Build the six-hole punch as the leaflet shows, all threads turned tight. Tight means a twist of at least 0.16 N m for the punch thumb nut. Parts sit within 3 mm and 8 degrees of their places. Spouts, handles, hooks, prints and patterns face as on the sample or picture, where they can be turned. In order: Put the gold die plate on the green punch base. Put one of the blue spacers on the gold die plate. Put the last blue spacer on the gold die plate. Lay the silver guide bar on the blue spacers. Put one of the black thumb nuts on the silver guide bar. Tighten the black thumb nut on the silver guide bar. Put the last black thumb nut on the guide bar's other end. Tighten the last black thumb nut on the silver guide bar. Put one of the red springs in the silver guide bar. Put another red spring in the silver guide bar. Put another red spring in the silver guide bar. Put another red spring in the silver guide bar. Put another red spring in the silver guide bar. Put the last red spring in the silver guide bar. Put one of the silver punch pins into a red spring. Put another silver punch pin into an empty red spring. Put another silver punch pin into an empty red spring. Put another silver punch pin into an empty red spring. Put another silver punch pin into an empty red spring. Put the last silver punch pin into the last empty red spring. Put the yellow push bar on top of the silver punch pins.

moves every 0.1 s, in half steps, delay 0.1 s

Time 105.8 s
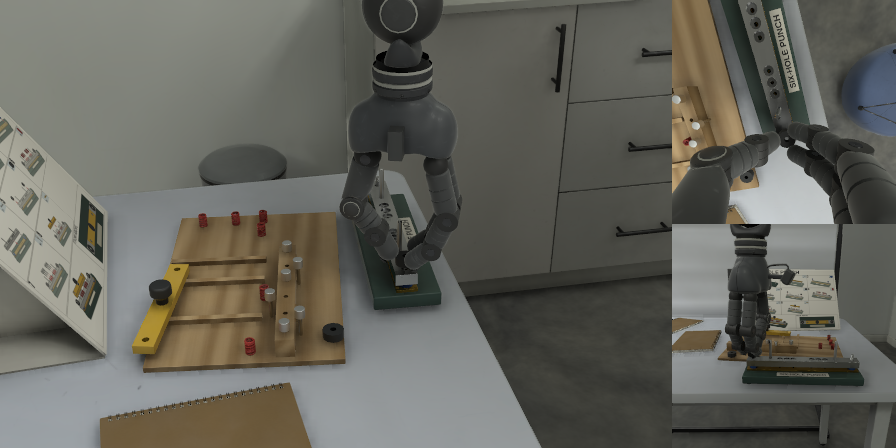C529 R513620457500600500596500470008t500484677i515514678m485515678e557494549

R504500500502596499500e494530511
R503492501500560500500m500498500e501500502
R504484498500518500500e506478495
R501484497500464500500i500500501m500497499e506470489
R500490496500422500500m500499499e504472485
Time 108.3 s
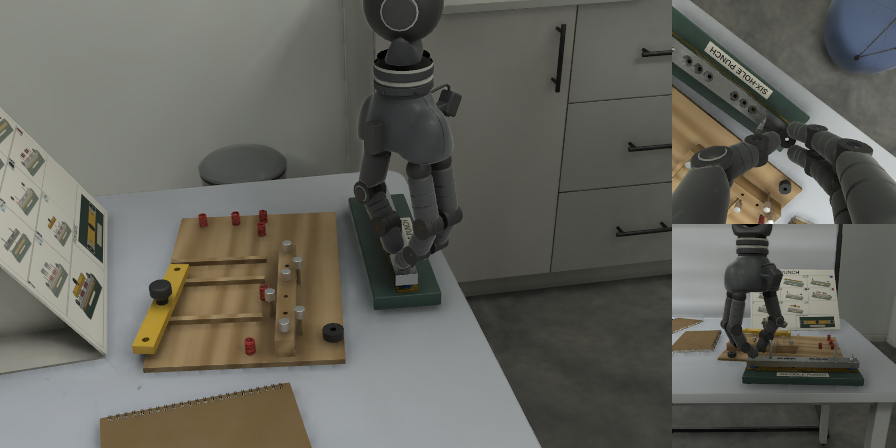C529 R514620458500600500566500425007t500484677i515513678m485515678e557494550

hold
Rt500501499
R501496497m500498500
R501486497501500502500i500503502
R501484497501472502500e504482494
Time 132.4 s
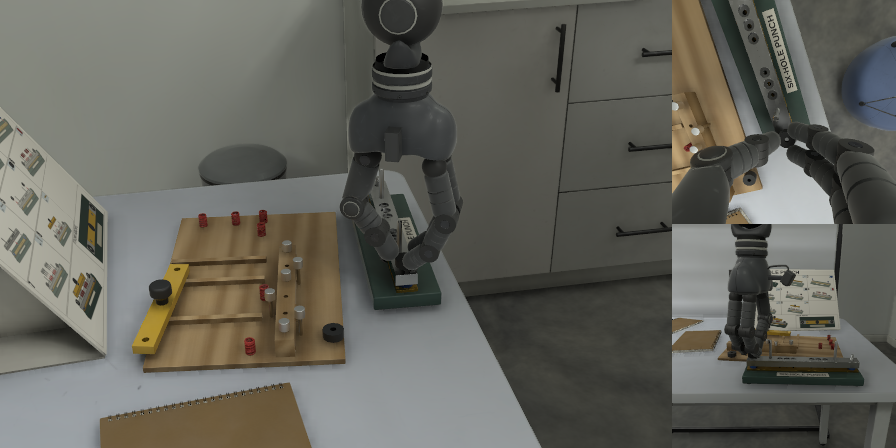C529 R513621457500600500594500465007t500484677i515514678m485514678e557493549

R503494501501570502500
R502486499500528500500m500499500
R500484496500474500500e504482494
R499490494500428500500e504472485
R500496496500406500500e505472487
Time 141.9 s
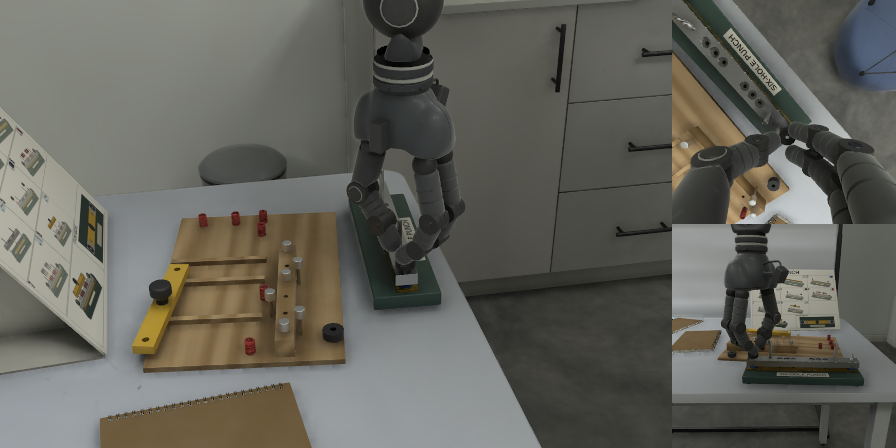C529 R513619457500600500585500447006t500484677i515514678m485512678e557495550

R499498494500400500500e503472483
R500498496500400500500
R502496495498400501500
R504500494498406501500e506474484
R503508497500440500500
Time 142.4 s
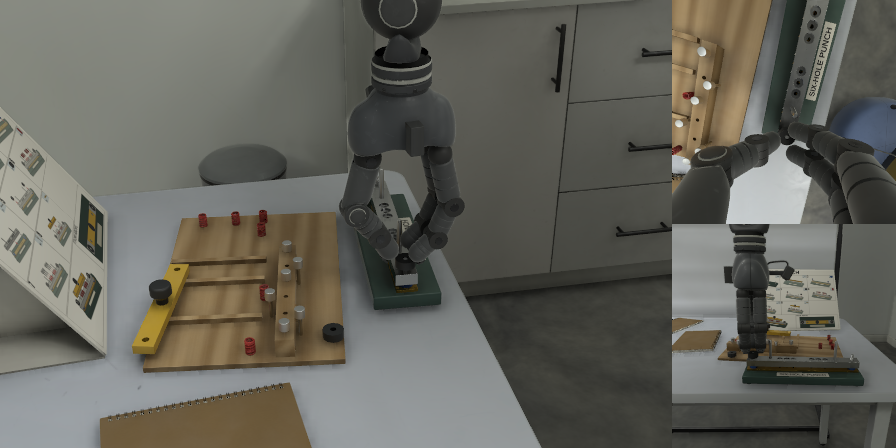C529 R513619457500600500594500535007t500484677i515514678m485514678e558487545

R501516497500484500500
R500512500500538500500
R499504503500580500500
R499504503500598500500e491540519
R501504502500602500500
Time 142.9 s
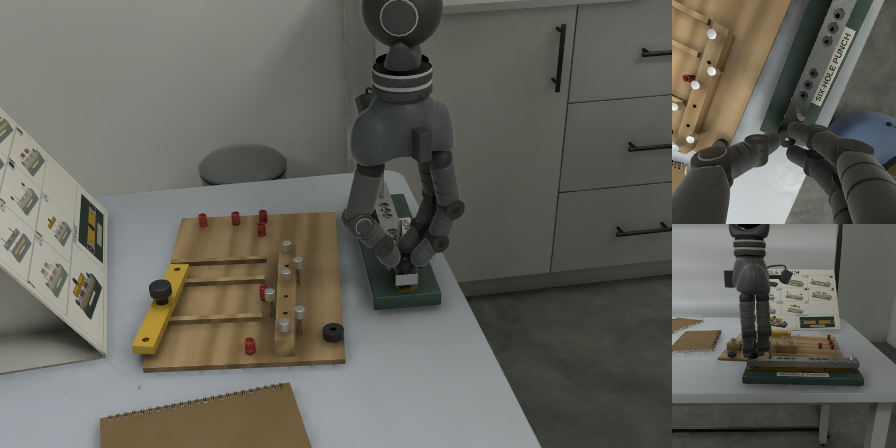C529 R513621457500600500594500533007t500484677i515513678m485514678e557488545

R503502501503602501500
R503502501502602499500i500501501e492538517
R503502501500602500500
R503500501500596500500i500502501
R502492499500562500500
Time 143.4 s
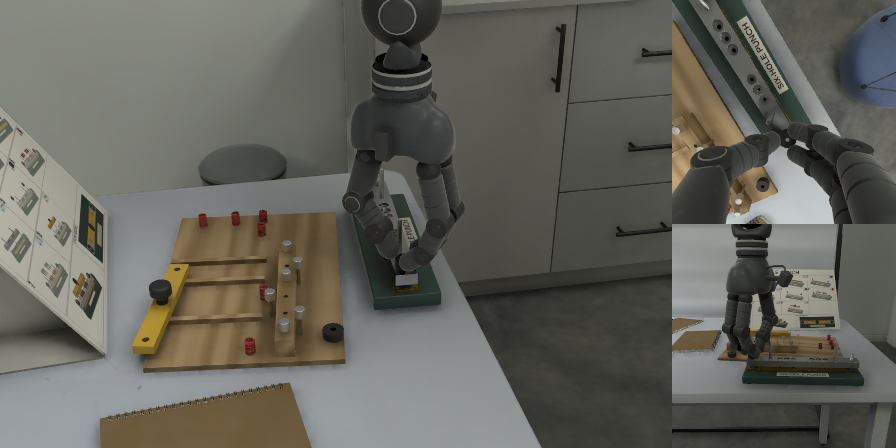C529 R513621457500600500584500446007t500484677i515513678m485515678e556497550

R501484497503518501500m500498500
R501486497503464501500e504476489
R500492496500424500500i500499500m500499500e505472487
R500496496500404500500i500499500m500501500e505472487
R500498496500400500500m500501500
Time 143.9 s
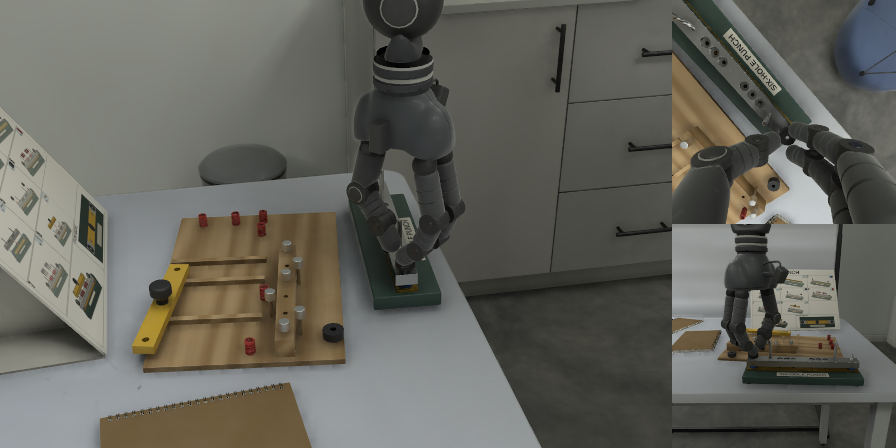C529 R513619457500600500585500447007t500485677i515515678m485513678e557495550

R499498494500400500500e504472485
R500498496500400500500
R502498495500400500500e506470484
R504500494498408501500
R503508497498442501500
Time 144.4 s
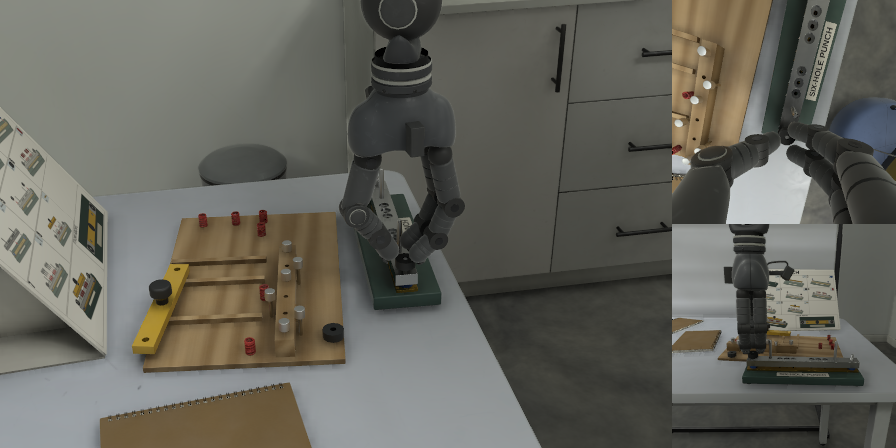C529 R513619457500600500594500535007t500485677i515514678m485514678e558487545

R502516499500484500500
R500512500500536500500
R500502500500578500500e493530514
R501502502500598500500
R500502500500602500500i500501500
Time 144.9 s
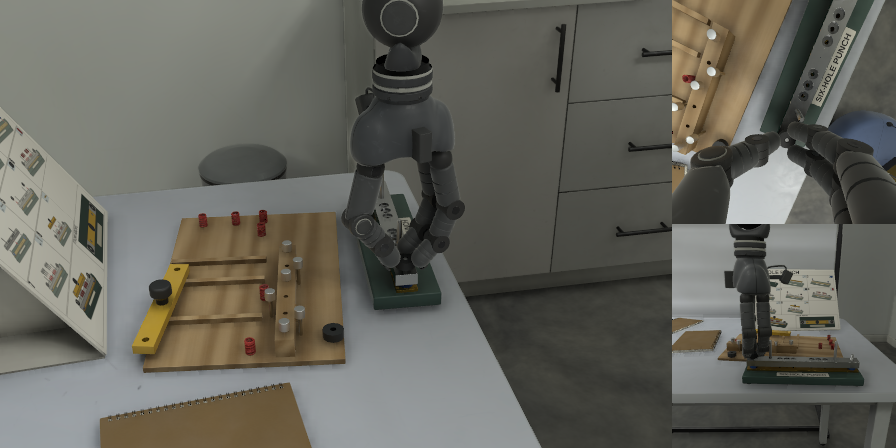C529 R513621457500600500594500534007t500485677i515513678m485515678e557489546

R501502502502602499500m500498500e492536517
R501502502502602499500
R503502501502604499500m500498499
R503500501500596500500m500497499
R501490502501562502500m500497499e500514509
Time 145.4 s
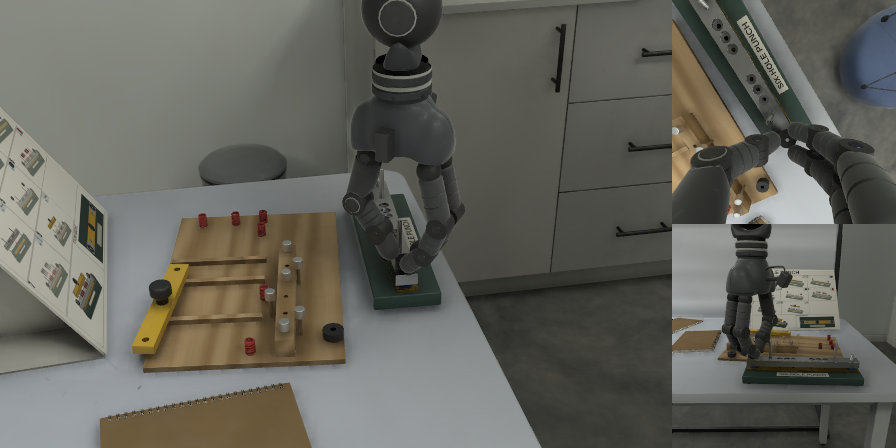C529 R513621457500600500584500445008t500484677i515514678m485515679e556497550

R502482499501518502500
R500484496500464500500m500497499
R500494496500422500500m500499500e502476486
R498498496500404500500m500501500
R500496496500402500500
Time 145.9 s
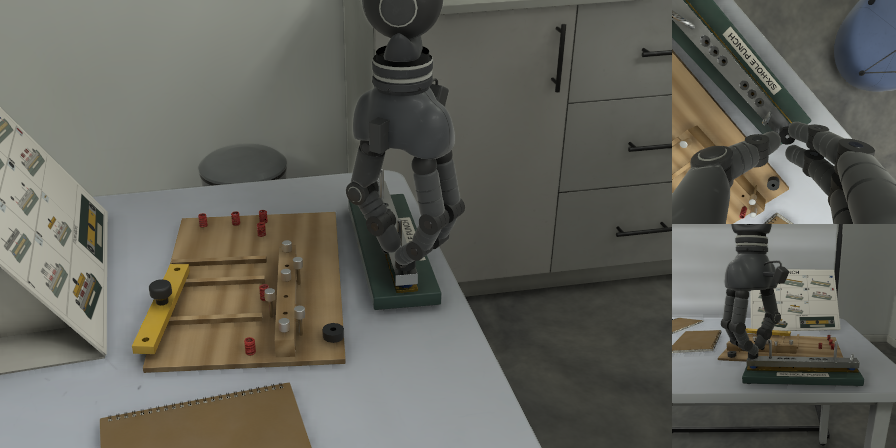C529 R513619457500600500585500447007t500485677i515514678m485513678e557496550

R502498495500400500500e503474483
R502498495501398502500
R502498495500400500500
R502498495500408500500e505472482
R502508495500442500500
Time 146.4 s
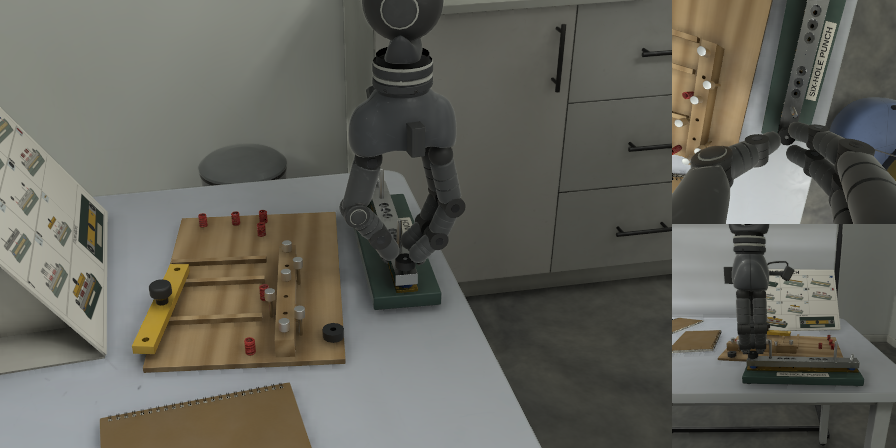C529 R513619457500600500594500535007t500485677i515514678m485514678e558488545

R503516497500484500500
R500512500500536500500
R499502503500578500500
R499502503500598500500e493538523
R499502503500602500500
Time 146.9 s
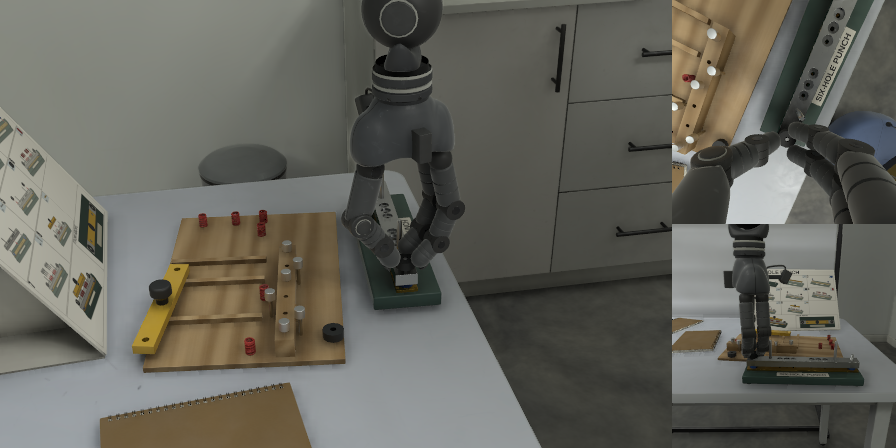C529 R513621456500600500594500534007t500484677i515514678m485515678e557489545

R501502502501604502500
R502502504503604501500e493540519
R503502503502602499500m500498500
R503502501500596500500e495532513
R502502499500560500500i500500501m500497500
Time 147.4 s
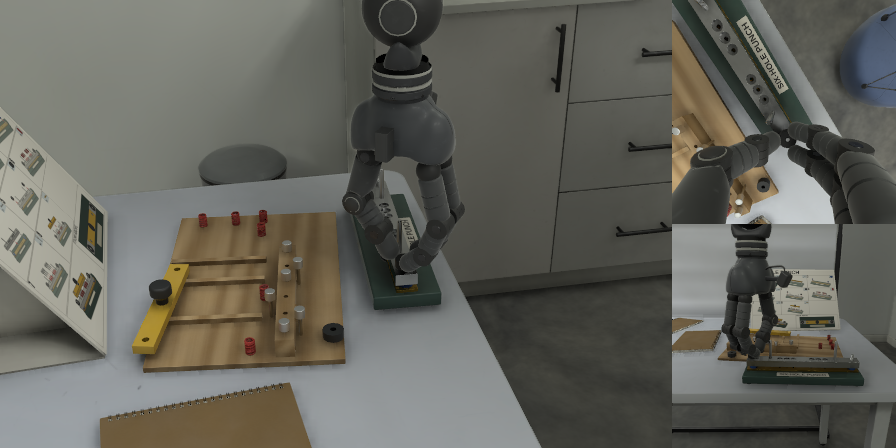C529 R513621457500600500584500445008t500484677i515514678m485516678e556498550

R502502499500524500500
Rm500497500
hold
R499500498
R500492500m500497499
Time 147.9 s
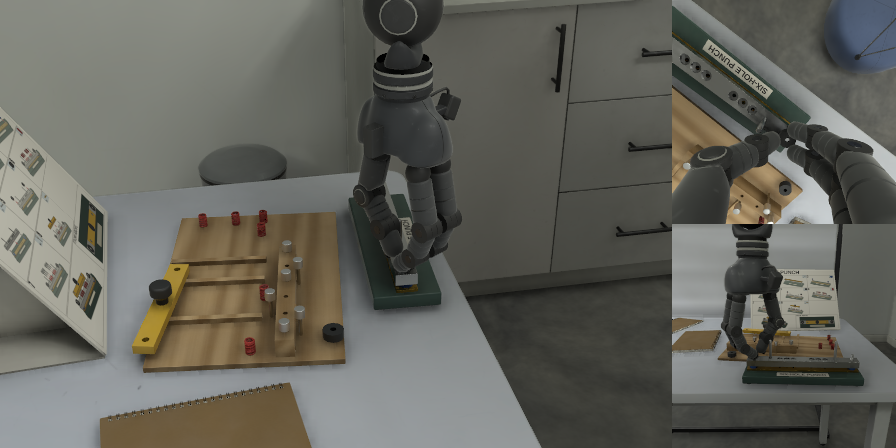C529 R513621458500600499566500425007t500484677i515513678m485515679e556500552

R500484500501494502500
R501486497501460502500
R500492496500424500500i500500499e502476486
R500496496500406500500m500501500e503472483
R499496494500400500500
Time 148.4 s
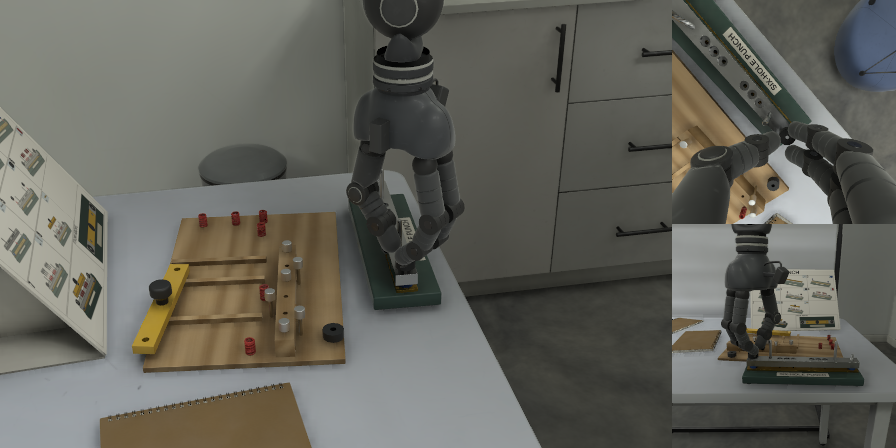C529 R513619457500600500585500447006t500484677i515514679m485512678e556496550

R502500495500400500500
R502498495501400502500m500501500e504470480
R502498495501400502500
R502498495500406500500e505470482
R503508497500442500500
